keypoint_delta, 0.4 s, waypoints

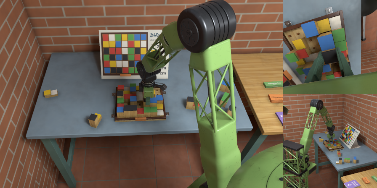R 39 986 822, 0 100 0, 5 0 -100, 34. Base. Camera 1074, 0 75 66, 100 -1 0

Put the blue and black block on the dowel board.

R501510500502501465498501534 B500500500
